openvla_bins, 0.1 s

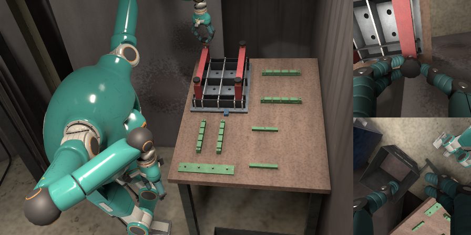R -64 228 1235, 15 71 69, -52 -54 66, 39, tips 0 -29 146, 12 27 147, -12 27 147. L 132 -382 1911, 15 71 69, -92 -16 36, 23, tips 0 20 144, 12 -19 146, -12 -21 146. Base. Camera 1267, -14 -71 -69

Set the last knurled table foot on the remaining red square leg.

128 128 128 128 128 128 80 128 128 128 128 128 128 128 128 128 128 129 129 127 124 124 16 128 128 128 128 128 128 128 128 128 128 128 128
